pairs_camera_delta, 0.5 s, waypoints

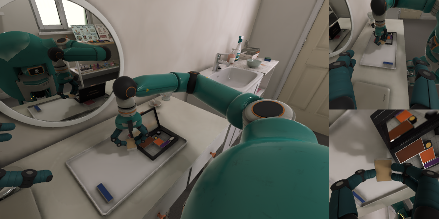R -128 131 594, -4 83 55, 94 -16 30, 29, tips 0 -24 129, 12 21 131, -12 21 131. L -249 72 264, 42 10 90, 82 40 -42, 126, tips 0 75 145, 12 -74 147, -12 -74 147. Base. Camera 1266, 4 -85 -52

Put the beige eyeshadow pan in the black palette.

R: position x=+105 y=-20 z=+67 rotation rx=+3.5 ry=-18.5 rz=-12.3 grip=-14 thumb thumb_x=+0 thumb_y=+5 thumb_z=-2 index index_x=+0 index_y=-5 index_z=-2 middle middle_x=+0 middle_y=-5 middle_z=-2 | L: position x=+0 y=+0 z=+0 rotation rx=-0.1 ry=+0.0 rz=+0.0 | base forward=+0 left=+0 turn_left=+0.0
